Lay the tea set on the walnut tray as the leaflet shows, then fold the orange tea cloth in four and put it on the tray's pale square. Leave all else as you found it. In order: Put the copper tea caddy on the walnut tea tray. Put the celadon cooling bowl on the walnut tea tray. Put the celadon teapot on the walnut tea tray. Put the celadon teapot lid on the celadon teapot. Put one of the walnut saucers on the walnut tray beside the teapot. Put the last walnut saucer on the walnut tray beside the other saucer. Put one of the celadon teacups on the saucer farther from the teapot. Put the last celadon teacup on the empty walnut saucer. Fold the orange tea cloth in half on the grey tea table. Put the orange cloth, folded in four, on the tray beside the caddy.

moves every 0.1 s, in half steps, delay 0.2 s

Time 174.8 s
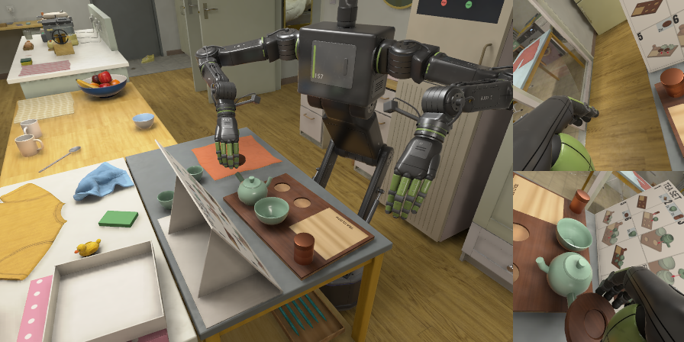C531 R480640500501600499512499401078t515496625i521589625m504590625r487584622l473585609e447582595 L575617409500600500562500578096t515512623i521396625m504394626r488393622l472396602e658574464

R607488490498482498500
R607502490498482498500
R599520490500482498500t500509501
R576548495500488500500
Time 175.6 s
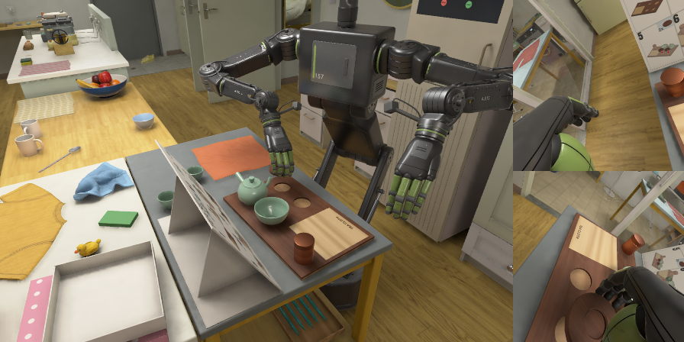C531 R515649496501600500533499405078t515496625i521589625m504590625r487584622l473585609e452592574 L575617409500600500562500578096t515512623i521396625m504394626r488393622l472396602e658574464

hold
hold
hold
hold
hold
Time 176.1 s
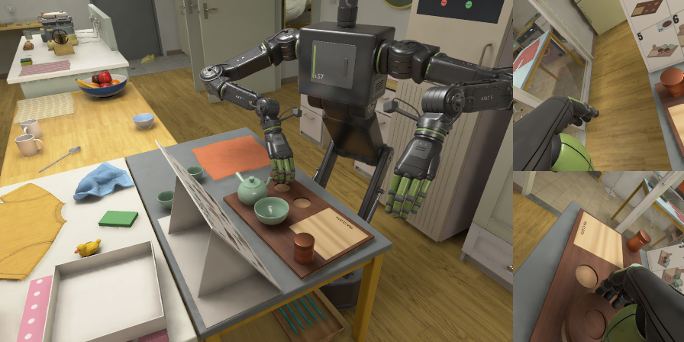C531 R515653496501600500532499405078t515496625i521589625m504590625r487584622l473585609e453595574 L575617409500600500562500578096t515512623i521396625m504394626r488393622l472396602e658574464

R499514506492500497500
R499530506487500496500
R499536508487500496500
R497532506488500496500
R497526504492500497500
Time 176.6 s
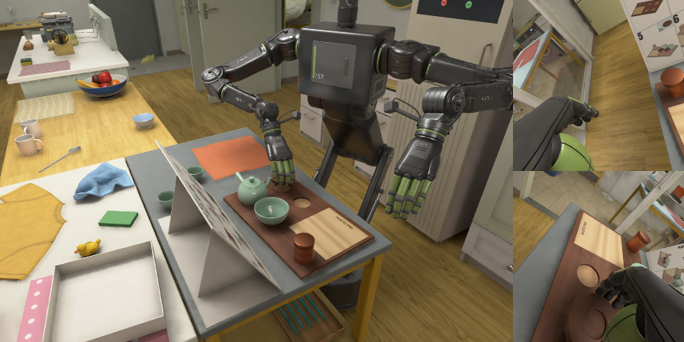C531 R515657497503600495532494406078t515496625i521589625m504590625r487584622l473585609e453598577 L575617409500600500562500578096t515512623i521396625m504394626r488393622l472396602e658574464

R500518502
R499510506
R498504510
R497502508506500503500
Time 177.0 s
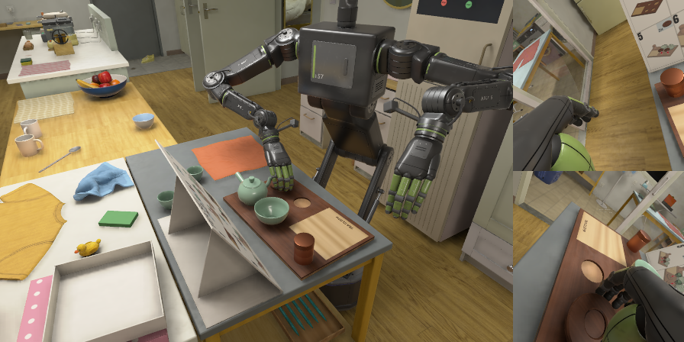C531 R515663497505599489532488406078t515496625i521589625m504590625r487584622l473585609e455603581 L575617409500600500562500578096t515512623i521396625m504394626r488393622l472396602e658574464

R499504504512500504500
R502504498512500504500
R500502498510500504500
R500500498506500503500
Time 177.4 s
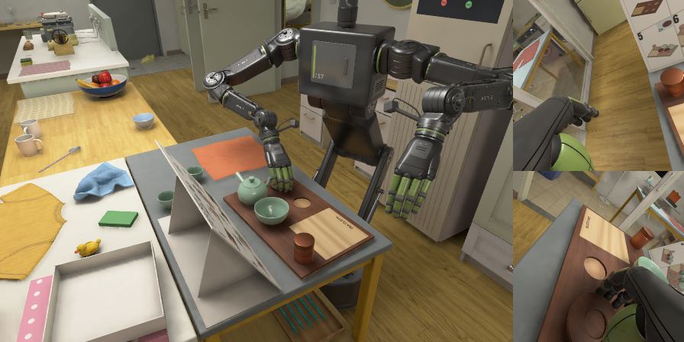C531 R515664498504600493533493406078t515497625i521589625m504590625r487584622l473585609e455603580 L575617410500600500562500578096t515512623i521396625m504394626r488393622l472396602e658574464

hold
hold
hold
hold
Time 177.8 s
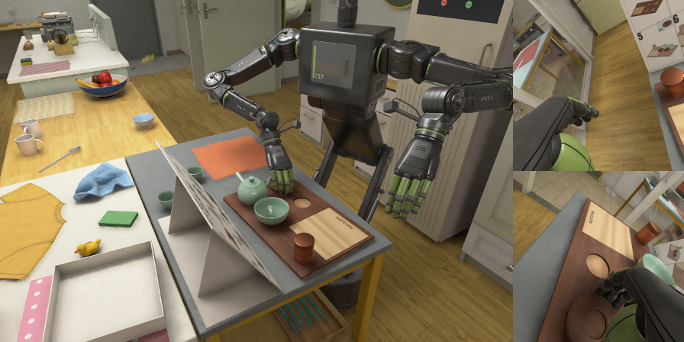C531 R515664497502600499533498405078t515496625i521589625m504590625r487584622l473585609e455602576 L575617409500600500562500578096t515512623i521396625m504394626r488393622l472396602e658574464

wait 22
Rt500504501i500497501m500498500
R500496502t501500500i500500501m500499500
Rt500498500i500502500m500502500r500502500l500502500
R500490502t500496500i500504499m500505500r500505500l500504500
R499474504t500491498i500513499m500515500r500517500l500512496
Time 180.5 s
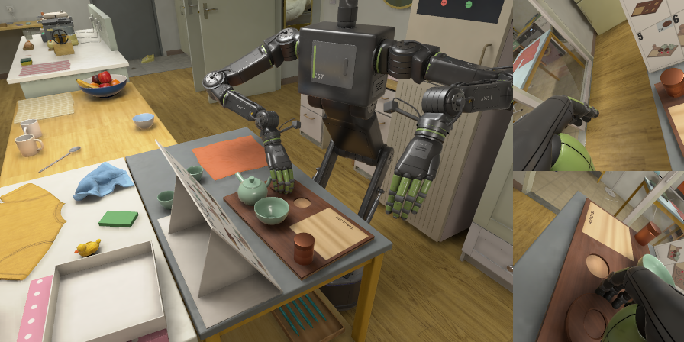C531 R515664497502600498533498406079t515495625i521589626m504590625r487584622l473585609e455602576 L575617409500600500562500578096t515512623i521396625m504394626r488393622l472396602e658574464

R495454505500502500500t500489495i500517497m500517498r500523499l500516493
R482434511500508500500t500495497i500514497m500513498e482460509
R468422519500516500500t500498499l500508496e478454523
R449432528500526500500l499505497e479460541
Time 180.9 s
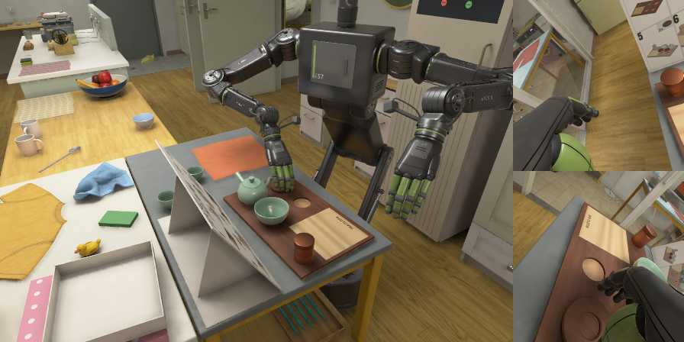C531 R515659497502600498532498405096t515487623i521602625m504603625r487600622l473597606e454599576 L575617409500600500562500578096t515512623i521396625m504394626r488393622l472396602e658574464

R431450537502534500500
R424470540502538498500
R422482540500538500500l500503498
R423492538502538500500
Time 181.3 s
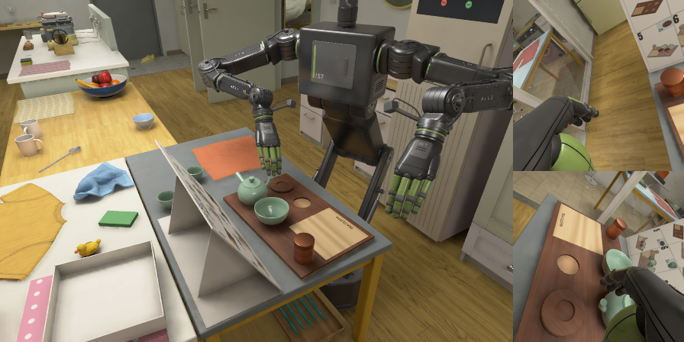C531 R504645503501600498514498401096t515486622i521609622m504609624r487609621l472605602e449591585 L575617409500600500562500578096t515512623i521396625m504394626r488393622l472396602e658574464

R428494532502538500500
R433494525502538500500
R434494519502538500500
R437492512500538500500
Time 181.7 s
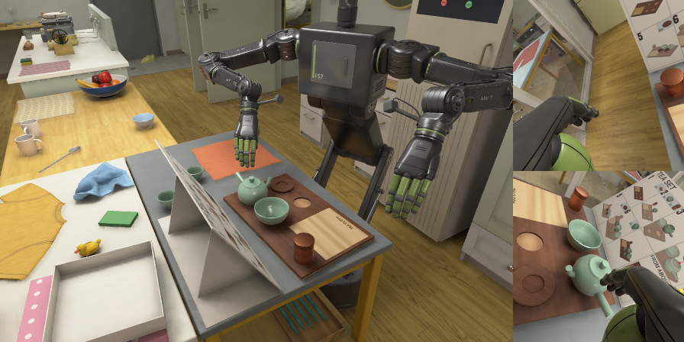C531 R488643510501600499485499401096t515485622i521609622m504609624r487609621l472607601e448588599 L575617410500600500562500578096t515512623i521396625m504394626r488393622l472396602e658574464

R442494505500538500500e499492504
R443496499502538500500
R446496495502538502500
R451496490502538502500
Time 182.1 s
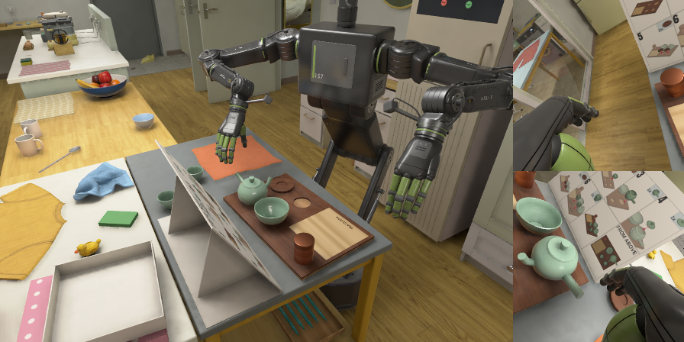C531 R474642513501600499458500409096t515485622i521609622m504609624r487609621l472607601e448587604 L575617410500600500562500578096t515512623i521396625m504394626r488393622l472396602e658574464

R454496486500538500500
R454496482500538500500
R455496478502538500500
R456496474502538500500
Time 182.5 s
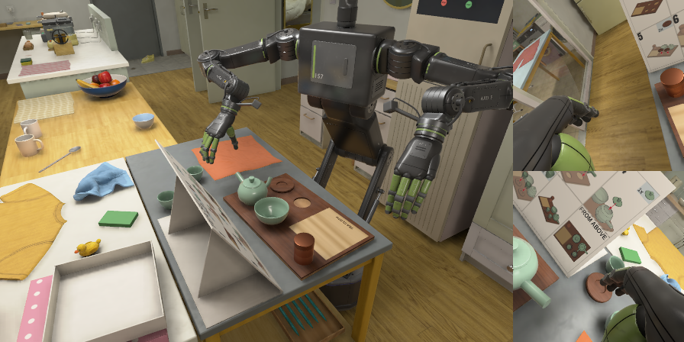C531 R463641510501600500433500425096t515485622i521609622m504609624r487609621l472607601e448587600 L575617409500600500562500578096t515512623i521396625m504394626r488393622l472396602e658574464

R458498473500536500500e502500454
R460498471500538502500l499501500
R461496469500538502500
R461496469502538500500
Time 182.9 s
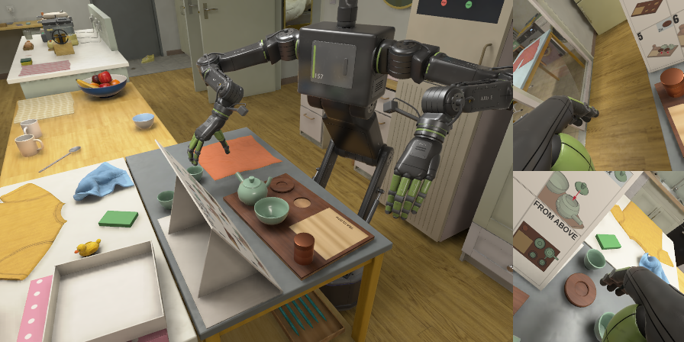C531 R452641504501600500413501450096t515485622i521609622m504609624r487609621l472607601e448588588 L575617409500600500562500578096t515512623i521396625m504394626r488393622l472396602e658574464

R458500471502538500500
R460506471500538500500
R460518471500536502500l501499500
R466542474500532502500
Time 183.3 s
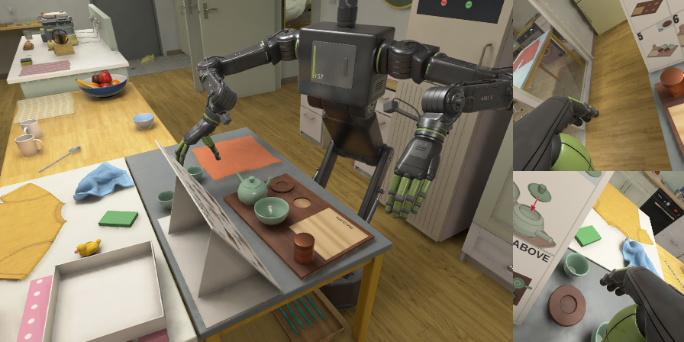C531 R444641498501600502404501474096t515485622i521609622m504609624r487609621l471607600e450590579 L575617409500600500562500578096t515512623i521396625m504394626r488393622l472396602e658574464

R475562482500524500500
R485560491500514500500e516520474
R494542499
R498520502
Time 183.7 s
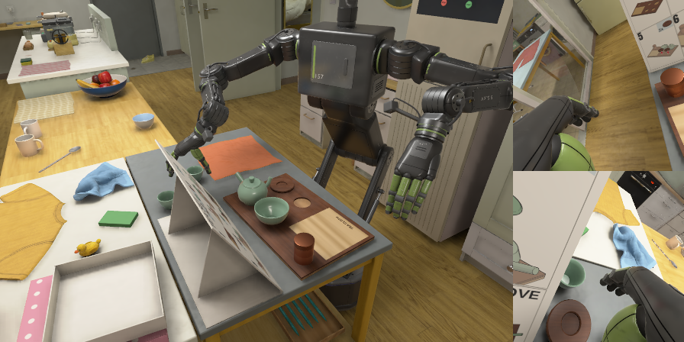C531 R437650492501600502400501497096t515485622i521609622m504609624r487609621l472606600e455594568 L575617409500600500562500578096t515512623i521396625m504394626r488393622l472396602e659574464

R501506504
hold
hold
hold
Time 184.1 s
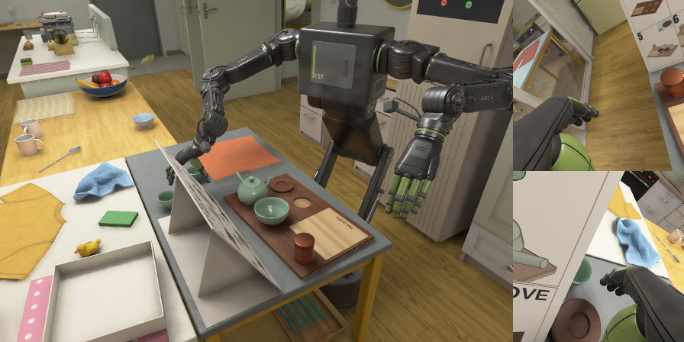C531 R436655491501600502400501499096t515485622i521609622m504609624r487609621l472606600e456596567 L575617410500600500562500578096t515512623i521396625m504394626r488393622l472396602e659574464

hold
hold
hold
R500498502
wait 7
R500512502
R500526500
R500536498500500502500
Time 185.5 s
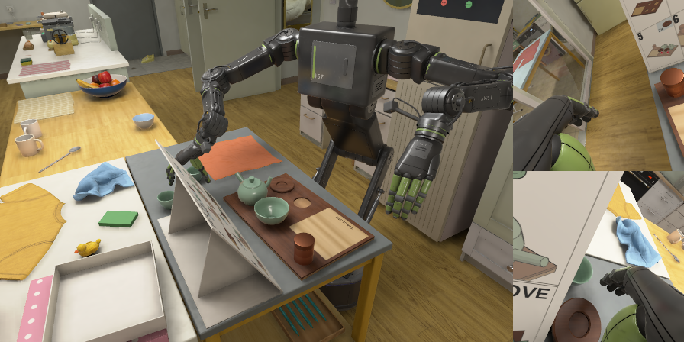C531 R436655491501600502400501499096t515485622i521609622m504609624r487609621l472606600e456596567 L575617409500600500562500578096t515512623i521396625m504394626r488393622l472396602e659574464

R500536498
R498532500
R498524500
R500514502
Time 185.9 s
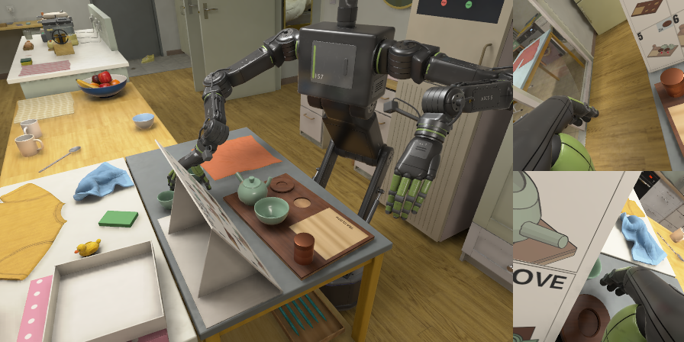C531 R436663490500600502400500499096t515485622i521609622m504609624r487609621l472606600e458599566 L575617409500600500562500578096t515512623i521396625m504394626r488393622l472396602e659574464

hold
hold
hold
hold
